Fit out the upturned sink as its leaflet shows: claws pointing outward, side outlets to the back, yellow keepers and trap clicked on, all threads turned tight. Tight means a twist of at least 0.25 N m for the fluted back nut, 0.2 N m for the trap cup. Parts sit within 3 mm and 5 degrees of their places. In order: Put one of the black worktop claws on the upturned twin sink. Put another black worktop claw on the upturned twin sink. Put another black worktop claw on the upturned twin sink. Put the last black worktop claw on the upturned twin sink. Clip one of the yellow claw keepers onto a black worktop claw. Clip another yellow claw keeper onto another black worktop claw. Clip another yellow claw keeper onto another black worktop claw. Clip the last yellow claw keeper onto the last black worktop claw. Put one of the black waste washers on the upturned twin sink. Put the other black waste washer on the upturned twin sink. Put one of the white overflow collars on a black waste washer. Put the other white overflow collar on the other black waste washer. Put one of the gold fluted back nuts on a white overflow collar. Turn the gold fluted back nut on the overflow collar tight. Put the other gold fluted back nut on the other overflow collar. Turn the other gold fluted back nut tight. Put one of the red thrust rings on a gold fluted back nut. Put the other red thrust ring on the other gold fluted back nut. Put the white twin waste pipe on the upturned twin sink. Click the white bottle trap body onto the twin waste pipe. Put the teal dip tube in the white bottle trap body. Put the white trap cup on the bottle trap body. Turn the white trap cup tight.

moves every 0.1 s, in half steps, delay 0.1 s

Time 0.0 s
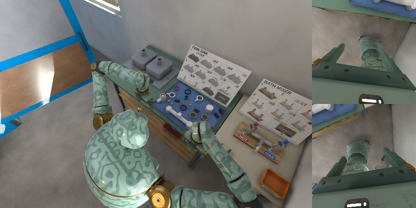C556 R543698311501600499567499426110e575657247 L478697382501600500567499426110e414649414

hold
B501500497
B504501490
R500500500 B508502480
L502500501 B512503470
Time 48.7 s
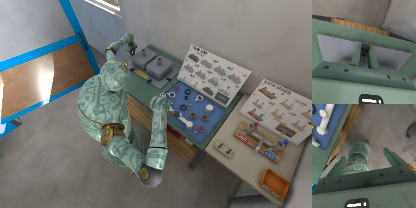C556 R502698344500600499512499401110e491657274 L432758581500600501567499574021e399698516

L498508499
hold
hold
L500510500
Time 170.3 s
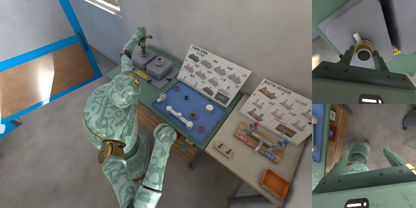C556 R506698307500600499490499400110e481657241 L464733562501600500504500400056e435693497

L499496502502614501500
L498496504503614499500e508512502
L498496504503614499500
L500496504503614499500
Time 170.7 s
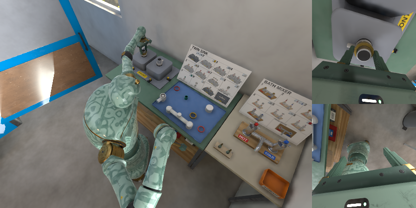C556 R506697307500600499490499400110e481657241 L464733562501600499427500431056e437696497

L500496504504616502500e515512500
L500496504504614500500
L500496504503614499500
L500496504503614499500e514510502
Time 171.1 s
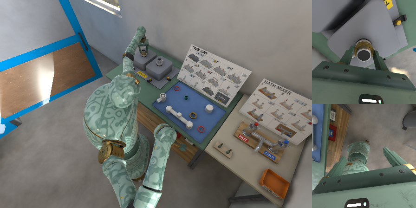C556 R506698307500600499490499400110e481657241 L463734562500600499402501520056e439698497

L500496504503610499500
L502496505503588499500
L502496505503558499510
L500494504503530499500
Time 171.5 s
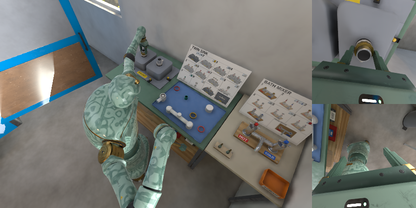C556 R506698307500600499490499400110e481657241 L464733562500600499434501575066e441700498

L499498502
hold
L500498500500492500500
L500498500500452500500
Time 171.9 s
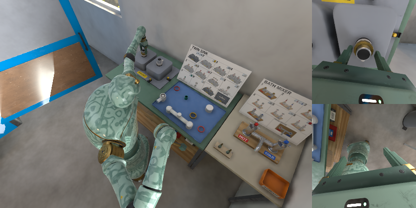C556 R506698307500600499490499400110e481657241 L464733562500600500437500577066e441700498

L500500500500408500500e493498497
L498500499499388497500
L500500500499384497500
L500500500500384500500e493492501
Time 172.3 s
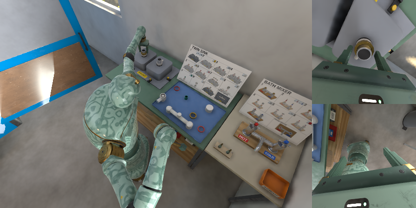C556 R506698307500600499490499400110e481657241 L464733562501600500401501511066e439698497

L500500500500386500500
L500500500498384499500
L498500499498384499500
L499498497500382500500e490488502
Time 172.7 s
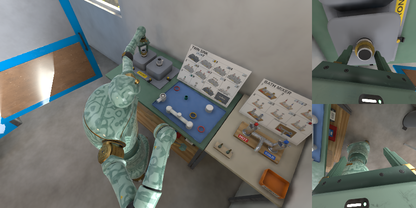C556 R506698307500600499490499400110e481657241 L464733563501600500427501432066e437696497

L499498497500386500500
L498500499498386499500
L500500500499384497500e497490503
L500500500500384500500
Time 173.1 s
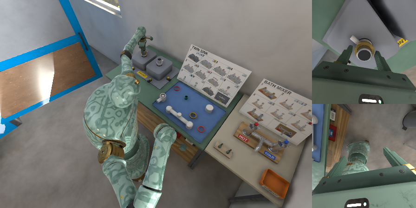C556 R506698307500600499490499400110e481657241 L464733562500600501493501400066e435693497

L500500500500384500500
L498498499498384499500
L498498499499386497500e496488500
L498500499500386500500
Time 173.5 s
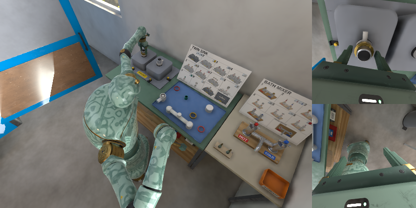C556 R506698307500600499490499400110e481657241 L464733562500600501579501438066e434690497

L500500500500384500500
L498500499498384499500
L498500499498384499500e501486498
L498500499500384500500
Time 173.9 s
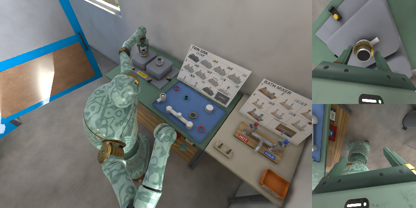C556 R506698307500600499490499400110e481657241 L464733562499600500598501520066e434686497

L500500500500382500500
L498498499500386500500
L498498499500384500500e501482498
L498500499500386500500
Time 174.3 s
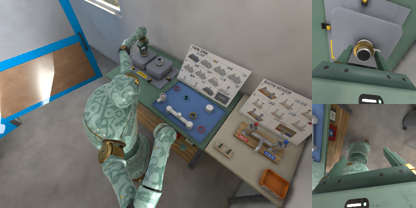C556 R506698307500600499490499400110e481657241 L464733562499600500548500588066e434681497

L498500499499388497500
L498500499501414498500
L498498499500442500486e500496500
L500500500500470500500
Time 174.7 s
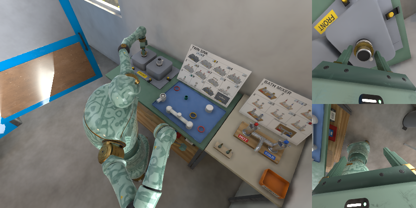C556 R506697307500600499490499400110e481657241 L463733562500600500485500599061e434678496

hold
hold
hold
hold
L500500500500550500500
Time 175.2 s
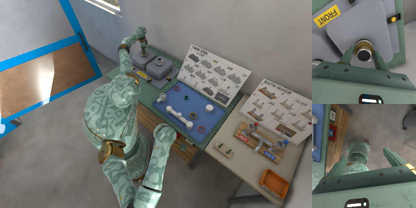C556 R506698307500600499490499400110e481657241 L463733562500600500481500598057e434679496

L500500500500598500500
L502500501500614500500
L502500501500614500500
L500500500501616498500e494524499
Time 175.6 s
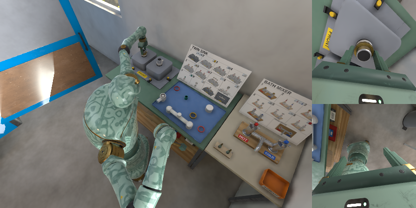C556 R506697307500600499490499400110e481657241 L463733562499600500555501584057e434682497

L500500500501616498500
L501500498501616498500
L501498498501616498500
L501498498501616498500e498526499
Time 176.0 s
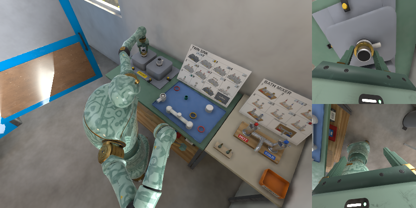C556 R506698307500600499490499400110e481657241 L464733563499600501599501511057e433686497

L500498500500614500500
L500498500500616500500
L500498500501616498500
L500498500501616498500e503520499
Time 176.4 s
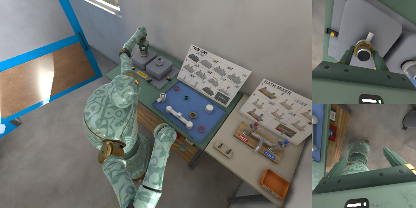C556 R506698307500600499490499400110e481657241 L464734562500600501581501441057e434689497

L500498500500618500500
L500498500502616501500
L499496502502616501500e507516499
L499496502502616501500
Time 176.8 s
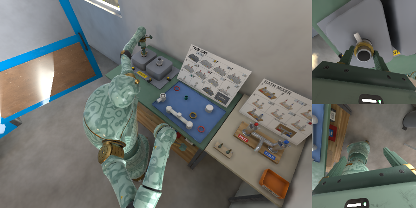C556 R506698307500600499490499400110e481657241 L464734562501600500496500400057e435694497

L499496502503616499500
L499496502503616499500e508516502
L498496504503616499500
L498496504503616499500
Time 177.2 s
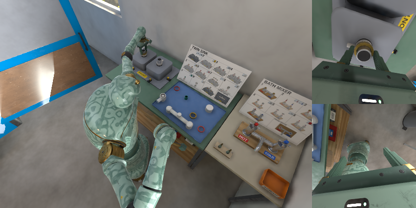C556 R506698307500600499490499400110e481658241 L464734562501600499422500438057e437697497

L500496504504616500500
L500496504504616500500e513512501
L500496504503618499500
L501496503503616499500
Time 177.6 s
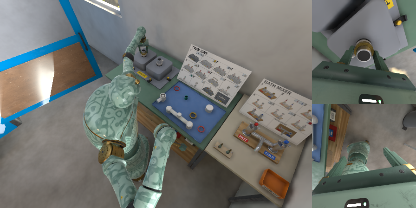C556 R506697307500600499490499400110e480657241 L463734562500600499402500520057e439699497

L501496503503610499500e508512497
L501496503503588499500
L501496503503558499510
L499494502503530499509
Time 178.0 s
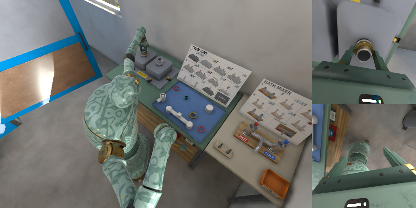C556 R506698307500600499490499400110e481657241 L464734562500600500434501575067e441701497

L499496502
hold
L500500500500492500500
L498500499498456499500
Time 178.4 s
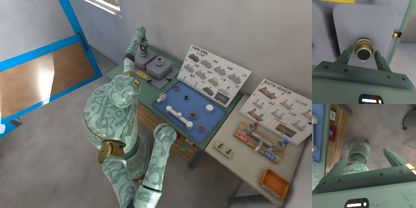C556 R506698307500600499490499400110e481657241 L464734562500600500437500577066e440701497

L498500499498418499500e496494500
L500500500500400500500
L500500500500396500500
L500498500498394499500e495494497
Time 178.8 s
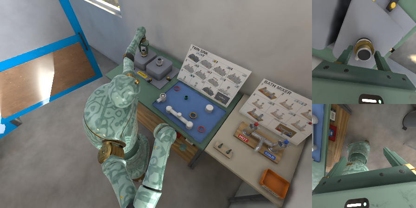C556 R506698307500600499490499400110e481657241 L464734562500600500404500529066e439699497

L500498500498396499500
L500500500500396500500
L498500499500396500500
L498500499498396499500e494492499
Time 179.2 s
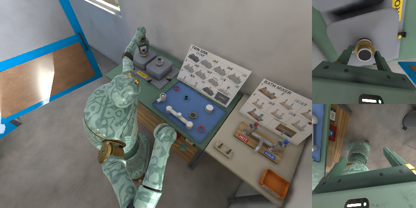C556 R506698307500600499490499400110e481657241 L464734562500600501412501453066e438697497

L498500499498394499500
L500500500500396500500
L498498499500396500500
L498498499498396499500e495490497
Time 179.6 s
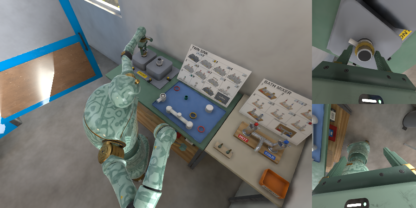C556 R506698307500600499490499400110e481657241 L464734562500600501481501402066e435694497

L498500499498400499500
L500500500500420500500
L500500500500446500487
L500498500501470498500
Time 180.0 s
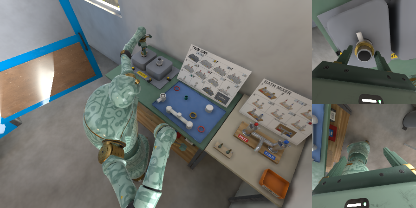C556 R506698307500600499490499400110e481657241 L464734563500600501535501407066e434692497

hold
L498498499500500500500
hold
hold
L498498499500542500504e504512500
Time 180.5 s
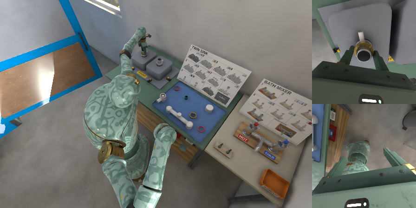C556 R506698307500600499490499400110e481657241 L464734562500600501543501410057e434692497

L497498501500584500500
L499498502500600500500
L499498502502600501500
L499498502502600501500e507516499
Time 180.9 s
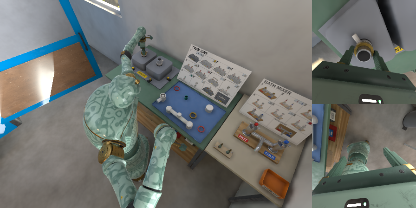C556 R506698307500600499490499400110e481657241 L464734562501600500487501401056e435694497

L499498502502602501500
L498498504502602501500
L498498504503600499500
L498498504503600499500e511512501
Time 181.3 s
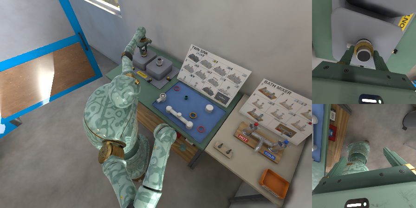C556 R506698307500600499490499400110e481657241 L464734562501600500429500430056e437696497

L500498504503602499500
L500496504504600500500
L500496504504600500500
L500496504503588499500
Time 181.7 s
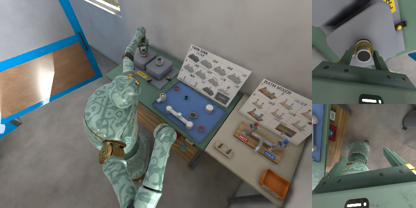C556 R506698307500600499490499400110e481658241 L463734562500600499400500496056e438698497

L502496505503572499500e512510499
L502496505503554499500
L501496503501542498500
L501496503501532498500
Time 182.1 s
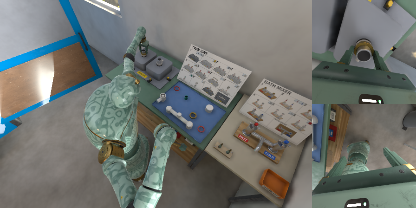C556 R506697307500600499490499400110e481657241 L464734562500600499414500552056e440700497

L499496502501522498500
L500496500501512498500
hold
hold
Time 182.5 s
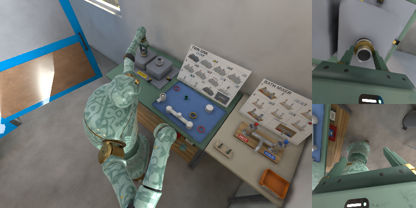C556 R506698307500600499490499400110e481657241 L464734562500600499422500563056e440700497

hold
L500496500500526500500
L500496500500550500500
L500496500500552500500
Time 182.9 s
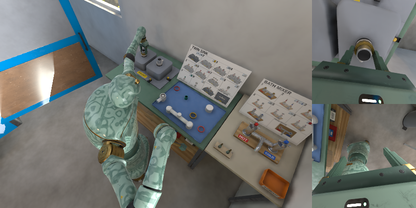C556 R506698307500600499490499400110e481657241 L464734562500600499435500576056e441700497

L498496499500542500500
L498496499500532500500
L497498501500524500500
L497498501500514500500
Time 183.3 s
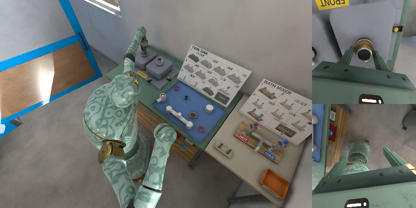C556 R506698307500600499490499400110e481657241 L464734562500600499454500589057e441700497

hold
hold
L498500499500500500500
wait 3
L497500501500500500510
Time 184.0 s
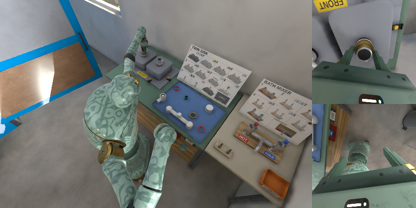C556 R506698307500600499490499400110e481657241 L464734562500600499455501589056e441700497

hold
hold
hold
L500486500
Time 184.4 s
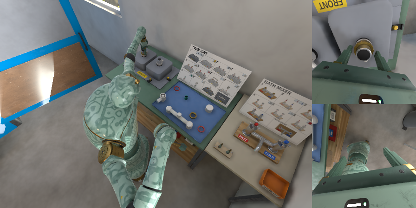C556 R506698307500600499490499400110e481657241 L464734563500600499455501589067e441700497

L498456499500502500500
L511436494
L549442481e508466506
Re498498499 L584462466500502500500e509468504
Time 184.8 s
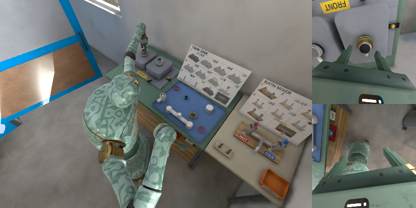C556 R506697307500600499490499400110e481657241 L468724561500600500456500590067e443695498

L605482458
L612494453
L612494448500502500500
L612494444
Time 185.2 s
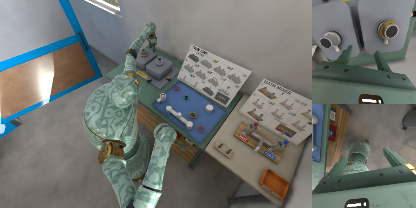C556 R506698307500600499490499400110e480657241 L492721551500600500457499590067e448690499

L609496440
L607496435498502499500
L604494431
L600494427499502497503
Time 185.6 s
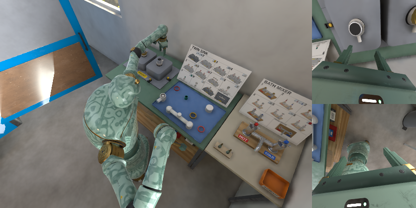C556 R506698307500600499490499400110e480657241 L515720538499600500458500591067e458687499

L595494423
L592494419500502500500
L589494416
L583496411
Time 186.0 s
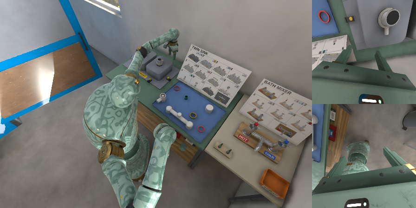C556 R506698307500600499490499400110e480657241 L533719523499600500459499591070e467685497

L577500405499502497500e551488486
L571508403e549488485
L565520402500502500500e548492482
L559532401500502500500
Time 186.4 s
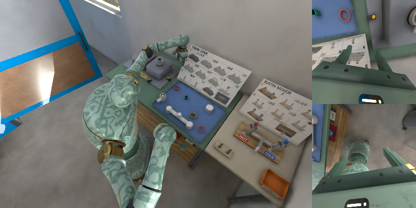C556 R506698307500600499490499400110e480657241 L549720502500600500460500592070e479683494

L553538399
L546542396498502499500
L540542393
L535542391
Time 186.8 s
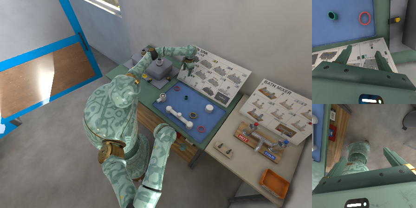C556 R506697307500600499490499400110e480657241 L562730477500600500462500592070e491684488

L532542387500502500500
L525538388
L521538387e545504464
L515540386499502497500
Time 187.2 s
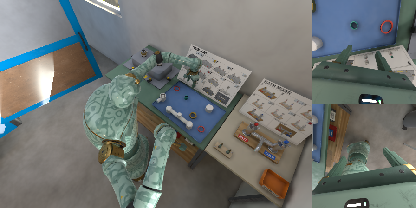C556 R506698307500600499490499400110e480657241 L568738456499600501462499593070e499686483

L511538384
L506538386500502500500
L504536385
L500534385
